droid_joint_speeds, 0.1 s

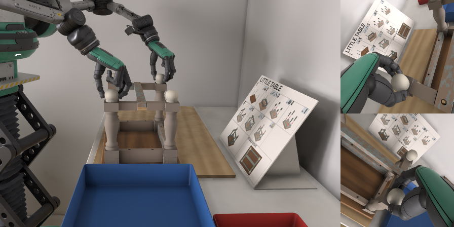R joints 112 53 -115 120 66 -49 53, 471 -105 247, -1 1 -100, 91 42 0, 32, tips 13 22 125, 23 68 125, 6 71 126, -10 42 56, -22 42 51. L joints 118 62 -123 108 78 -43 33, 526 227 246, 0 0 -100, -94 34 0, 33, tips 16 -21 124, 24 -69 126, 6 -69 125, -10 -42 56, -22 -42 51. Torso joints 323. Base. Camera 855 -970 459, -22 94 -27, 97 24 4

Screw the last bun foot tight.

[-0.08, -0.40, 0.08, -0.03, -0.27, -0.95, 1.63, 0.82, 0.000, 0.000, 0.000, 0.000, 0.000, 0.000, 0.000, 0.000, 0.000, 0.000, 0.000, 0.000, 0.000, 0.000, 0.000, -0.78, 0.06, 0.84, -0.59, 1.57, -0.22, -2.79, 0.81, 0.000, 0.000, 0.000, 0.000, 0.000, 0.000, 0.000, 0.000, 0.000, 0.000, 0.000, 0.000, 0.000, 0.000, 0.000, 0.011, 0.000, 0.000, 0.00]
